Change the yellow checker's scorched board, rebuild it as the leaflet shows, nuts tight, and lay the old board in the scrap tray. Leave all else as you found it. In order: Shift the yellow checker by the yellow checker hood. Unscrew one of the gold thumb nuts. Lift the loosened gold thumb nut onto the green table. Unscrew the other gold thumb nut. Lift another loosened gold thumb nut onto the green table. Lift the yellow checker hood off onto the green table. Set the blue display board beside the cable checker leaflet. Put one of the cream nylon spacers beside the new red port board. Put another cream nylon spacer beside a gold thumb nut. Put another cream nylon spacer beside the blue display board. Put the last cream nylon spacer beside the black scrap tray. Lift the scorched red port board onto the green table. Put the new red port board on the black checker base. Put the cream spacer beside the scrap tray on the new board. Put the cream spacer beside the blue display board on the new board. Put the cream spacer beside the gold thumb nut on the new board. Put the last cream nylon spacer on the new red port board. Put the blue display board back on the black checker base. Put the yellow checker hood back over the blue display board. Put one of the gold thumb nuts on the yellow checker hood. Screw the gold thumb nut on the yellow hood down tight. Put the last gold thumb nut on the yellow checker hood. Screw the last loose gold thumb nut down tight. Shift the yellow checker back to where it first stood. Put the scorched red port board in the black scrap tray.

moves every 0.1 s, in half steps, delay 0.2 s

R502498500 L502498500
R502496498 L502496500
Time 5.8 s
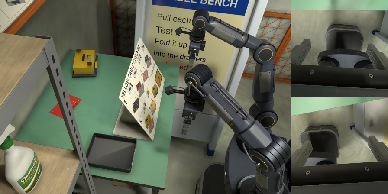C548 R564698484500600500525500597110e636666466 L548695390500600500525500597110e600664339

R502490498e498492500 L502490498e500492500
R502482498e500482500 L502482498e500482500
R502472500e500472500 L502472498e500472498
R502464500e500464500 L502466500e500464500
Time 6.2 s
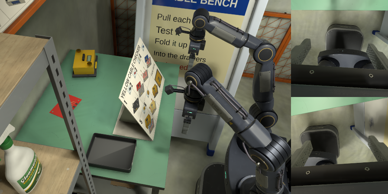C548 R564696484500600500525500597110e636664466 L548692390500600500525500597110e600662339

R502456500e498458500 L502456500e500458500
R502448498e496456499 L502450500e498456502
R502442498e494458499 L502444498e497458505
R502448498e496458499 L502448498e498458502
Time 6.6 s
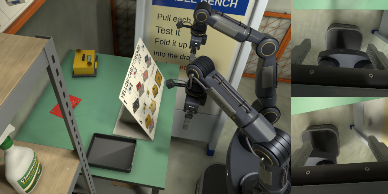C548 R564687484500600500525500597110e636656466 L548684390500600500525500597110e600654340

R502452500e498458500 L502452500e498458502
R502456500e498458500 L502456500e498458500
R502454500e498458500 L502454500e498456502
R502458498e500456500 L502456498e500456500
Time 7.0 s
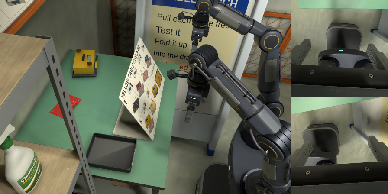C548 R564676484500600500525500597110e635647466 L548673390500600500525500597110e600645340

R502456498e500456500 L503458497e500456500
R502454500e498458498 L502456498e500458500
R502454500e498458500 L502454500e498458500
R502456498e498458500 L502454500e498458502
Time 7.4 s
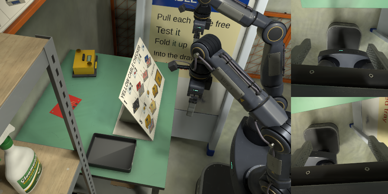C548 R564667484500600500525500597110e635638466 L548663390500600500525500597110e600636340

R503456497e500458500 L502456498e500458500
R504456499e500456500 L502458498e500458500
R502456500e498458500 L502458498e500458500
R502456498e498456500 L502456500e500456500
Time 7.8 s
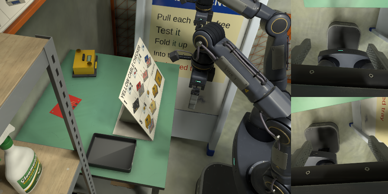C548 R564658484500600500525500597110e635629466 L548655390500600500525500597110e600627340

R502456498e498456500 L504456499e500456500
R502456500e498458500 L504456499e498458500
R502456500e498458498 L502454498e498458500
R502456498e498458500 L502456498e498458500
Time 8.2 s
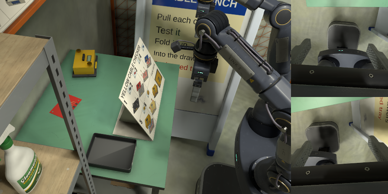C548 R564649484500600500525500597110e635619466 L548645390500600500525500597110e600617340

R502456498e500456500 L502458498e500456500
R503454497e498456500 L502454500e498456502
R504454499e498456500 L502454500e498458502
R502454500e498456500 L502454500e498456500
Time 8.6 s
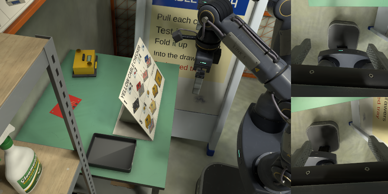C548 R564640484500600500525500597110e635610466 L548636390500600500525500597110e600608340

R502454500e498456500 L503456497e500454500
R502456498e500456500 L503458497e500456500
R503462497e502456500 L502462498e500456498
R503470497e504458501 L502468498e501458496
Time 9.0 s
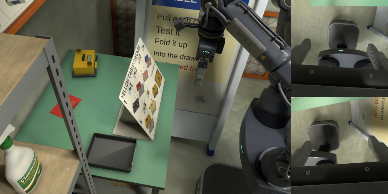C548 R564630484500600500525500597110e635601466 L548627390500600500525500597110e600599340

R502476498e502470500 L502476498e500470498
R502486500e498486500 L504486499e500486500
L502496500
hold
